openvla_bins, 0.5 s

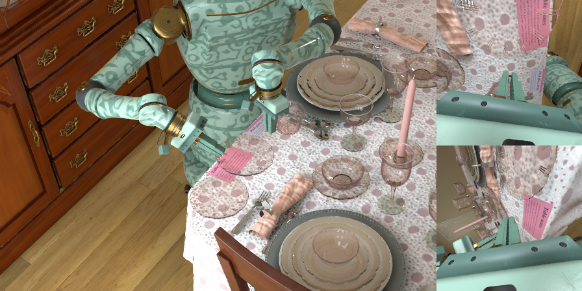R 3 15 1903, 84 52 16, -46 52 72, 2. L 141 -50 1933, 9 72 69, -56 -53 63, 6. Camera 1400, -8 -72 -69

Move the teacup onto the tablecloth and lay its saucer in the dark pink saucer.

70 171 92 129 121 129 0 128 146 143 128 128 128 0
